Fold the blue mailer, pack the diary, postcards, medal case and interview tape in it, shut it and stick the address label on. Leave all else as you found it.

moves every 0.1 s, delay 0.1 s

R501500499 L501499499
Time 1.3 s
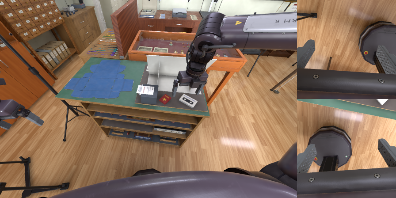C550 R547599343500600500599500513110e600511294 L379598300500600500599500513110e385503228

R501498499 L501497499
R501493499e498494501 L501493499e500494503
R501487499e499487502 L501487498e500487503
R501481499e499482502 L501481498e500481503
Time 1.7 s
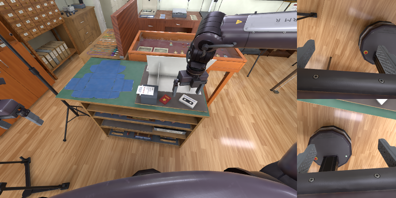C550 R547598343500600500599500513110e600511293 L379597299500600500599500513110e385503228

R501477498e498479501 L501476499e500479502
R501474499e498477500 L501474499e501478502
R501477499e498479501 L500477499e501479503
R501480499e498481502 L501480499e500480503
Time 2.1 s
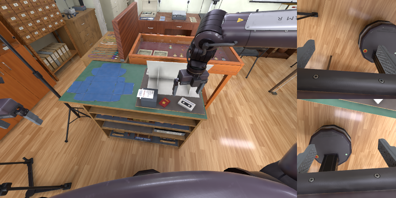C550 R547597343500600500599500513110e600511293 L379596300500600500599500513110e386504227

R501481499e498481502 L501480499e500480503
R501480499e498480501 L501479499e500480502
R501481499e498481502 L501480498e500481503
R501480499e499481502 L501480498e500481503
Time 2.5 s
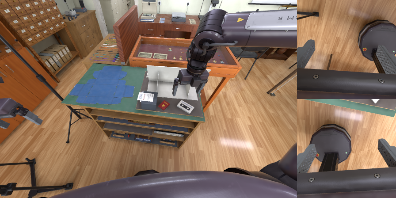C550 R547597342500600500599500513110e600511293 L379596300500600500599500513110e386504227

R501480499e499481502 L501480499e500480503
R501480499e498480502 L501480499e500480503
R501480499e498480502 L501479499e500480503
R501480499e498480502 L501480499e500480503
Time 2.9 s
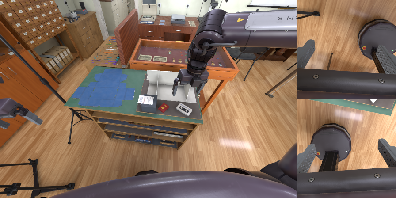C550 R547597343500600500599500513110e600511293 L379596299500600500599500513110e386504227

R501480498e499481502 L501480499e500480503
R501480498e499481502 L501480498e500481503
R501483499e498481502 L501482498e499482503
R501488499e498483504 L501487498e498484504
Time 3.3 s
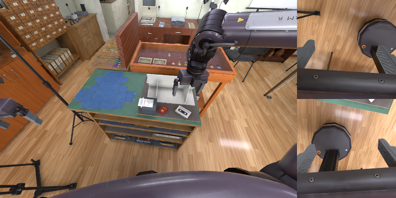C550 R547597343500600500599500513110e600510293 L379596299500600500599500513110e386503227

R501494499 L501493499e498491504
Le500497504
hold
hold
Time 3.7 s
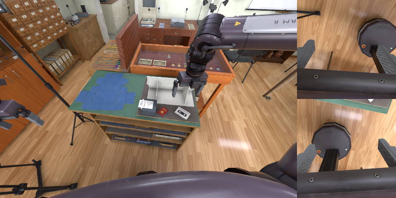C550 R547599343500600500599500513110e600511294 L379598300500600500599500513110e385504228

hold
hold
L500499498
L498501498501499500500
L495505498502497499500
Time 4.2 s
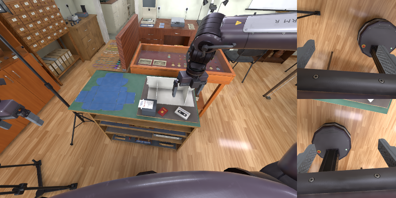C550 R547599343500600500599500513110e600511293 L379598299500600500599500513110e385503228

L492508497503495498500
L490512496503493497500e489517494
L489517495504491496500e486524492
L489523495504490495500e485528491
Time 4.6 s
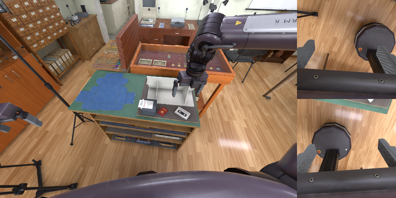C550 R547599343500600500599500513110e600511293 L374603298504600504597495522110e380511223

L490529496504490494500e485532493
L494535497503490494500e485536494
L500540498502491493500e485542496
L507545501501492493500e486547501
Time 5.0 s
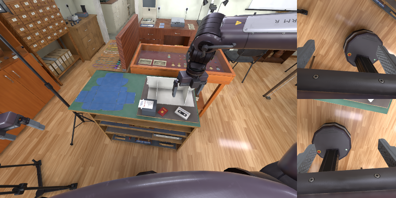C550 R547599343500600500599500513110e600511294 L371615298511599510593486535110e376522220

L515550504501493493500e489548505
L524552507500495493500e492549511
L532551511498497494500
L538550514498499495500e497549525
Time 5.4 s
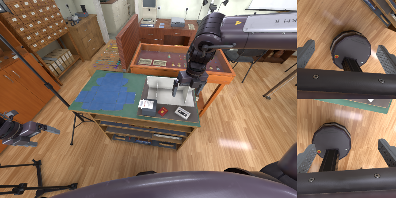C550 R547598343500600500599500513110e600511294 L377637300522597513586475544110e371542222

L544547516498502496500e502544529
L547541520498504498500e506541534
L548537519497506500500e509535539
L548532519498508502500e512528541
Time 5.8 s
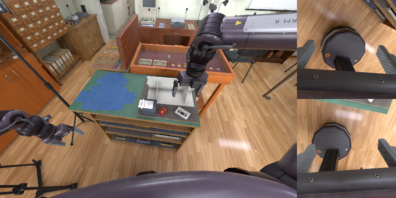C550 R547599343500600500599500513110e600511293 L395659308528596508585471543110e372562234

L545525520499509504500e514522542
L540520518499510505500e516517541
L535516518500510506500e517512538
L530512517501509507500e518508537
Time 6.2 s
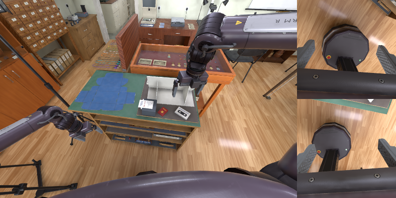C550 R547598342500600500599500513110e600511293 L414672316524597501592477532110e377572251

L524508515501508507500e517505532
L519505513502508506500e515502527
L514503511502507506500e513500523
R500499498 L510501509501505505500e512500519
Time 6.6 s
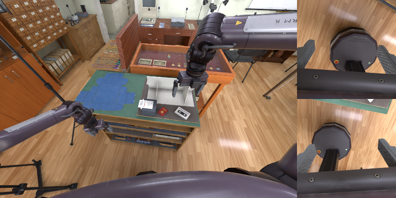C550 R547599342500600500599500513110e600511293 L425676324514599500597486518110e384574265

L506500506501503503500e509500513
L503500502501502502500
hold
hold
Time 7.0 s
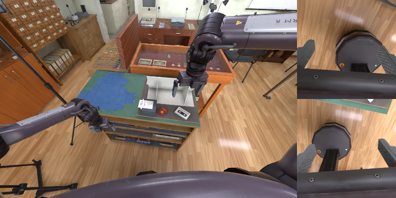C550 R546599342500600500599500513110e600511293 L428677327509600501599491513110e387574270

L500499499
hold
hold
L501499498
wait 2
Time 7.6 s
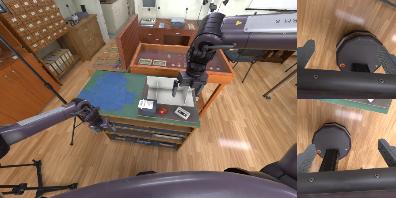C550 R546599342500600500599500513110e600511293 L428677327509600501599491513110e387574270

L500499499
R501500499
R504500499500501500500
R509501498500503500500
R515501497500504501500
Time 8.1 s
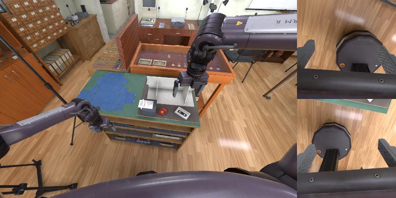C550 R548599342500600500599500511110e600511293 L428677327509600501599491513110e387574270

R520503496499505501500
R525505495499507501500e511503490
R529506494499509501500e513503487
R531508491498510502500e517507486
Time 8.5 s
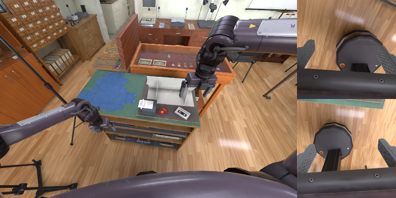C550 R557601341498600498600502502110e606513289 L428677327509600501599491513110e387574270

R532512488498511503500e519510484
R532515485497512504500e520513481
R531517482497512505500e520517480
R528520481497512505500e521520478
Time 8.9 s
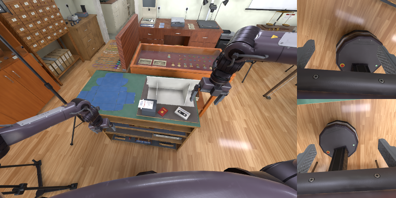C550 R571607336492600495598507484110e615518280 L428677327509600501599491513110e387574270

R525523483498513506500e519523478
R521526485499514507500e518528478
R515529486499514508500e517532478
R509533486499513509500e513534480
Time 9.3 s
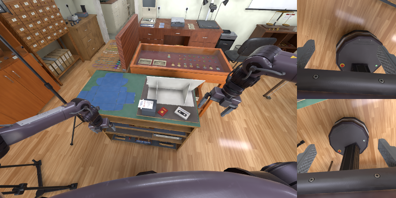C550 R582620329478598495591518462110e627534266 L428677327508600501599491513110e386574270

R501536486499512509500e510539481
R493538488499511509500e507542483
R487540491499509509500e501544489
R482542494500506508500
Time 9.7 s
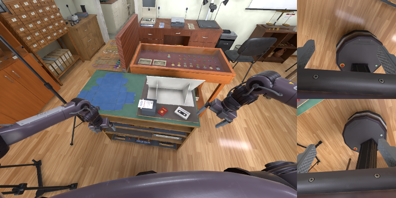C550 R579638325463593498579530447110e630554259 L428677327508600501599492513110e386574270

R478541497500503506500e493548499
R474538499500500504500e489547506
R471534502500497502500e486540514
R468531503500494500500e484534519
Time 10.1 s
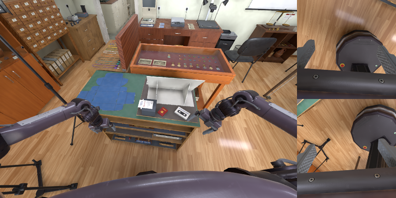C550 R570654324457590498576535446110e627568259 L428677327508600501599492513110e386574270

R464529504501492499500e481531523
R462526505502490498500e479526526
R463522505502488497500e478521528
R465518505503487496500e477517530
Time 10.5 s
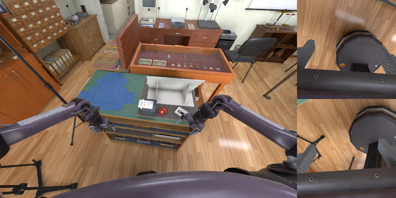C550 R554667327459591493584534457110e619582268 L428677327508600501599492513110e387574270

R466516506503487495500e476513530
R469513508504487495500e476509531
R473509508505486494500e476505530 L500499499
R478506509505487493500e477501528
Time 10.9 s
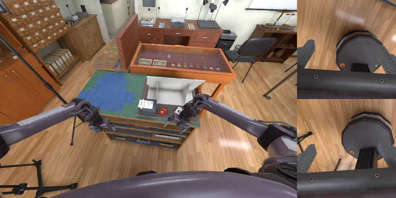C550 R538674331470595491594528481110e607587284 L428677327508600501599491513110e387574270

R482505510505488493500e477499526
R486504510505488493500e479497524
R489502510505489493500e481496521
R492500510505491493500e483495518
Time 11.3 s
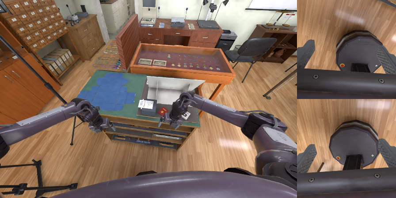C550 R532676335480598493598520498110e600587292 L428677327509600501599491513110e387574270

R494499509505493494500e485495515
R496499508504494495500e487495513
R497499505503495496500e489496510
R499498504502497497500
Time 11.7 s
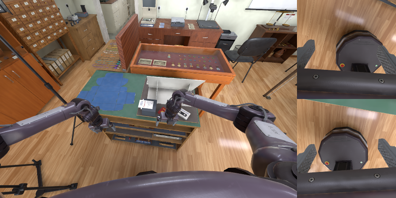C550 R529676339490600498599510511110e594584299 L428677327509600501599491513110e387574270

R500498502501498499500
hold
hold
hold
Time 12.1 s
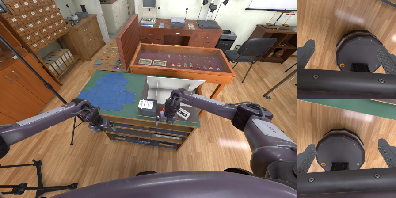C550 R529676340491600499599509513110e593584300 L428677327509600501599491513110e387574270

R500500498
hold
R500499498
R500499497
hold
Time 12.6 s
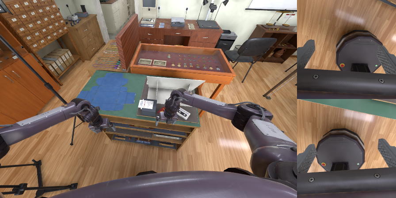C550 R529676340491600499599509513110e593584300 L428677327509600501599491513110e387574270

hold
hold
B501504499
B502512498
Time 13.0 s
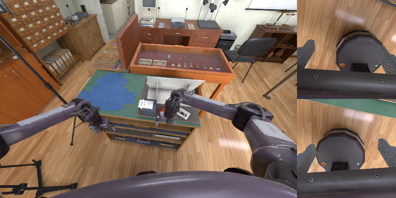C550 R529676340491600499599509513110e593584300 L428677327509600501599491513110e387574270

B505523497
B507534495
B509543494
B510549493
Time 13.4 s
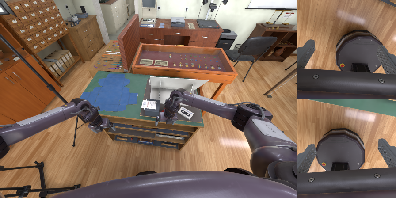C550 R528676340491600499599509513110e593584300 L427677327508600501599492513110e387574270

B511554492
B512556491
B512556491
B512554492
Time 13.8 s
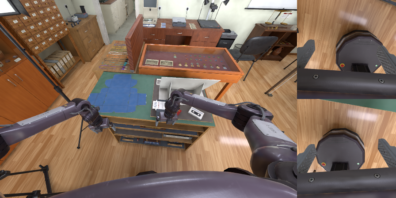C550 R529676340491600499599509513110e596584300 L428677327509600501599491513110e390574270

B511550493
B509544493
B507537494
B505528496
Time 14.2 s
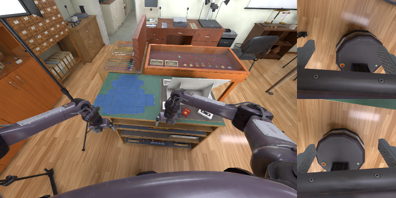C550 R530676339492600499599508513110e595584299 L429677327509600501599491513110e388574270

B503517498
B502507499
B506506498
B515513497
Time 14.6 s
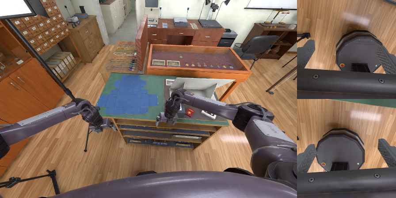C550 R530676340491600499599509513110e595584300 L429677327509600501599491513110e388574270

B525524495
B533533493
B538539492
B540541493
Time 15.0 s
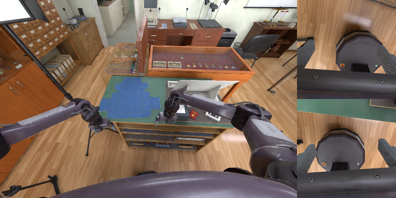C550 R528676341491600499599509513110e593584300 L427677328508600501599492513110e388574269

B538538493
B533533493
B525525494
B516516496
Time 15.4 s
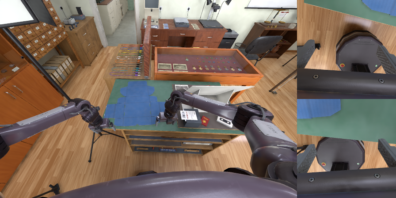C550 R530676339492600498599508513110e596584298 L429677326509600501599491513110e390574267

B507506498
B505501499
B512502498
B522505497
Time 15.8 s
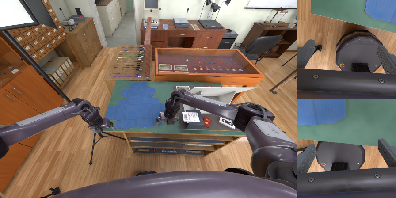C550 R530676340491600499599509513110e594584300 L429676327508600501599491513110e387574270

B530508496
R497502505 B536509495
B541510494
B542510493
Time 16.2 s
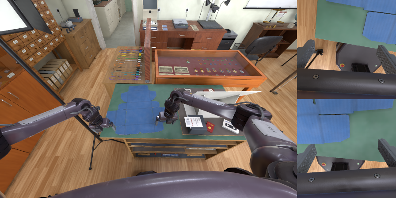C550 R529676340491600499599509513110e593584298 L428677328509600501599491513110e388574268

B541510493
B538509494
B534508495
B528507496
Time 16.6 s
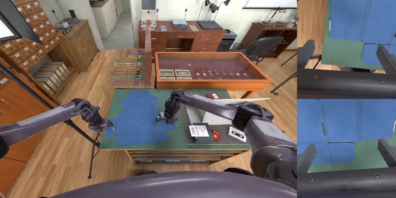C550 R529676339491600499599509513110e594584298 L428677327509600501599491513110e387574267

B520505497
B511503498
hold
hold
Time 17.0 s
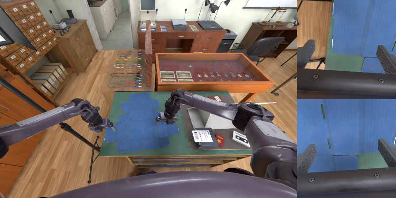C550 R530676338491600498599509513110e594584298 L429677326509600501599491513110e387574268

hold
hold
hold
hold
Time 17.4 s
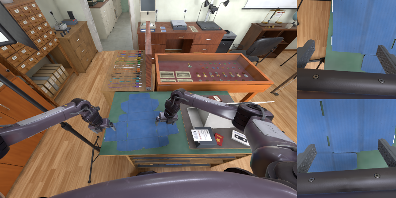C550 R529676340491600499599509513110e593584300 L428677327509600501599491513110e387574271

hold
hold
hold
hold
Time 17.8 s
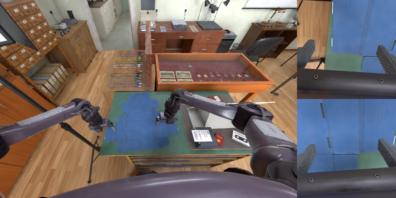C550 R529676340491600499599509513110e593584300 L428677327509600501599491513110e387574270

R512506502500500500460 L500505501500500500460
R523513505500500500460 L500511504500500500460
R527515506500500500460 L501514504500500500460
R527514506 L501513503
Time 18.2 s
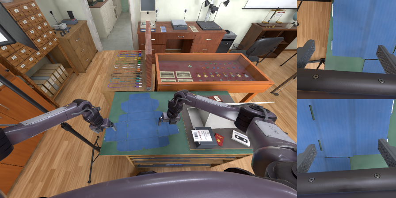C550 R536680341491600499599509513110e595584299 L428680328509600501599491513109e388575271

R527514505500501500500 L500512503501501500463
R526514505501501500470 L500512503
R520510504 L500510502
R512507502 L500507501
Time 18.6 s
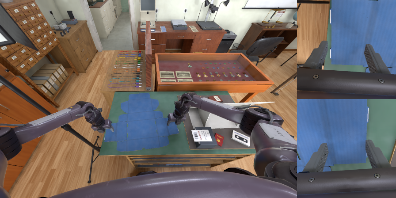C550 R547686344491600499599509512065e598584296 L428686330509600501599491512065e391578273

R506510501 L501509500
R501513499 L501512499
R498510499 L501510499
R498506499 L501507499
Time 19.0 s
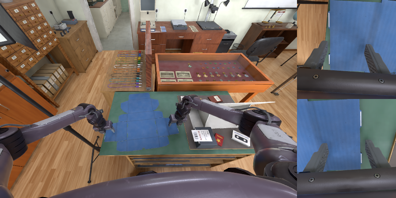C550 R549691345491600499599509512065e597586295 L428691330509600501599491512065e393581274

R497503498 L503503500
R496501498 L505500500
R495500498 L506499500
R494499498 L506499499
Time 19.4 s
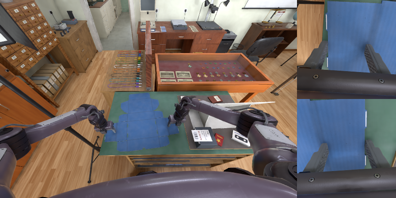C550 R548693345491600499599509512065e596587295 L430693331509600501599491512066e394582274

R494497495500500500500 L506497497500500500500
R495495492500500500500 L506495494500500501500
R495495485500500500500 L505494486
R497496478500500499500e507498496 L503496479500500501500
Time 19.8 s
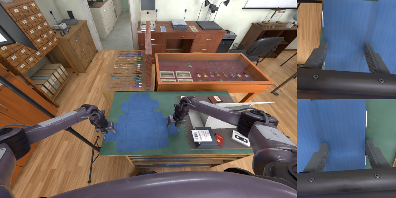C550 R546692342493600499599507512065e597587295 L432691329507600501599493512065e394582274

R500497475e509497495 L500498475
R500497477500500499500 L500498476500500501500e492496493
R500498483500500498500 L500498483500500502500
R500498490500500497500 L501498491499500503500
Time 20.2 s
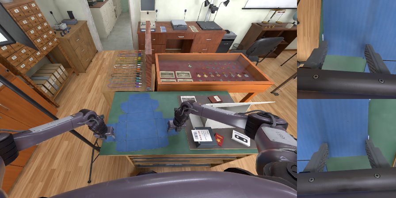C550 R546690333495600499599505512065e601586293 L431690319505600501599495512065e389580270

R497495495500500494500 L503495496499500505500
R494489498501500491500 L506489499499500509500
R492484499501500490500 L509484500499500510500
R490482498501500492500 L510481500499500509500
